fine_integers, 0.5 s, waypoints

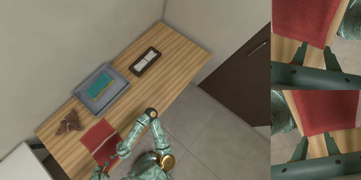R 413 -89 74, 7 3 -100, 100 -2 7, 39. L 409 122 75, 7 0 -100, -100 -4 -7, 40. Base. Camera 388 -218 1180, 25 -22 -94, -71 -70 -2
41313,-8866,7407,22217,21801,1052,3911,40928,12250,7465,-22339,21398,-834,4041,0,0,0

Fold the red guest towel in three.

39546,-8833,6380,22290,21871,892,3911,39242,12217,6500,-22421,21478,-650,4041,-3,-3,-3
